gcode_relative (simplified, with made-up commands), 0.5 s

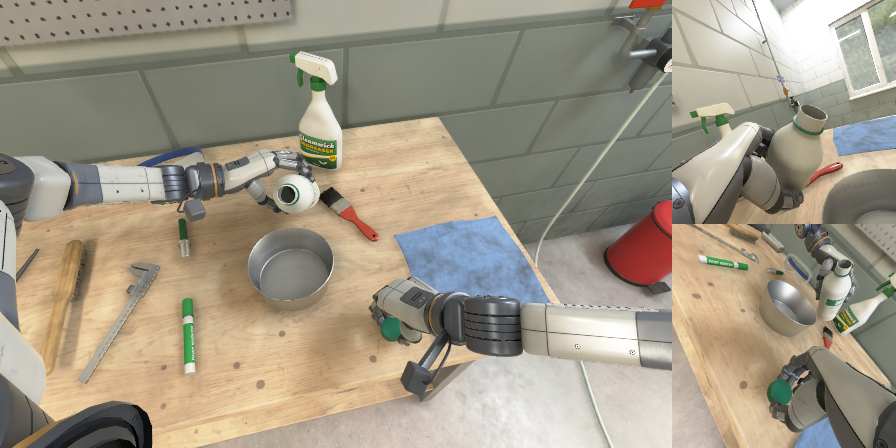R 340 -13 33, -1 0 -100, 55 83 -1, 29, tips 15 25 124, 21 69 125, 4 68 125, -12 62 122, -28 64 109. L 517 218 115, 24 -63 -74, -67 44 -60, 61, tips 15 -9 125, 20 -84 125, 3 -85 125, -13 -81 122, -28 -88 110. Camera 112 21 599, 58 17 -80, 28 -96 0

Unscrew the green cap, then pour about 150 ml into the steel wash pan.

T1 G91 G1 X0.3 Y-0.4 Z-7.6 A0.0 B0.0 C0.0 S14.2
T2 G91 G1 X0.1 Y0.2 Z-0.3 A0.2 B0.0 C0.0 S45.9
